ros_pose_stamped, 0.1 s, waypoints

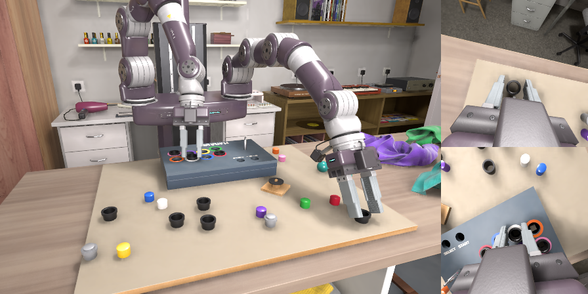R 435 -69 75, 34 -10 -93, -28 -96 0, 30. L 745 226 40, 54 2 -84, 5 -100 1, 42. Base. Camera 1133 -192 353, -90 26 -34, 28 96 0
right_pose: {position: {x: 0.4347, y: -0.0686, z: 0.0753}, orientation: {x: 0.974, y: -0.137, z: 0.179, w: 0.024}}
right_gripper: {position: 0.0302}
left_pose: {position: {x: 0.7447, y: 0.2262, z: 0.0399}, orientation: {x: -0.959, y: -0.024, z: -0.282, w: 0.004}}
left_gripper: {position: 0.0425}
base: {forward: 0.0000, left: 0.0000, turn_left: 0.000}

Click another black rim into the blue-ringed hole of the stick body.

right_pose: {position: {x: 0.4342, y: -0.0685, z: 0.0765}, orientation: {x: 0.974, y: -0.138, z: 0.181, w: 0.024}}
right_gripper: {position: 0.0204}
left_pose: {position: {x: 0.7443, y: 0.2259, z: 0.0404}, orientation: {x: -0.959, y: -0.022, z: -0.283, w: 0.005}}
base: {forward: 0.0001, left: 0.0003, turn_left: 0.000}
